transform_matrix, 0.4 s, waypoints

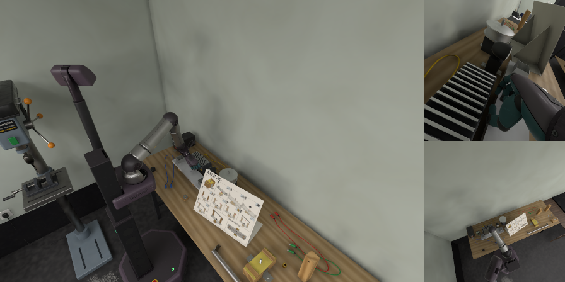R 546 82 49, 24 0 -97, 0 -100 0, 14, tips 17 27 106, 17 67 108, 6 44 74, -10 40 66, -21 39 60. Base. Camera -151 -1053 1229, 49 66 -57, 79 -62 -3
matrix: 0.970 0.002 0.243 0.546 0.003 -1.000 -0.004 0.082 0.243 0.004 -0.970 0.049; gripper: 0.014; thumb: 0.017 0.027 0.106; index: 0.017 0.067 0.108; middle: 0.006 0.044 0.074; ring: -0.010 0.040 0.066; little: -0.021 0.039 0.060
base: 0.000 0.000 0.000

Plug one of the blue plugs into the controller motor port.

matrix: 0.984 -0.043 0.175 0.541 -0.042 -0.999 -0.010 0.082 0.175 0.003 -0.985 0.020; little: -0.021 0.040 0.060
